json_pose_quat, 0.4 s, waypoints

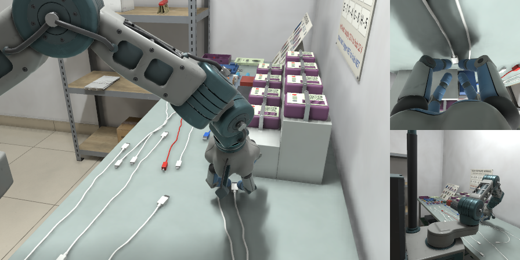R 614 363 842, -2 54 -84, -72 57 38, 28, tips 0 -23 158, 23 0 157, 0 23 157, -23 0 158. Base. Camera 731 -289 1276, -28 86 -44, 95 31 -1
{"arm": {"position": [0.614, 0.363, 0.842], "rotation": [0.102, -0.381, 0.881, 0.260], "gripper": 0.028, "thumb": [0.000, -0.023, 0.158], "index": [0.023, 0.000, 0.157], "middle": [0.000, 0.023, 0.157], "ring": [-0.023, 0.000, 0.158]}, "base": [0.000, 0.000, 0.000]}

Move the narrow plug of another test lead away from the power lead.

{"arm": {"position": [0.614, 0.363, 0.884], "rotation": [0.081, -0.387, 0.896, 0.203], "thumb": [0.000, -0.024, 0.157], "middle": [0.000, 0.024, 0.157], "ring": [-0.024, 0.000, 0.158]}}
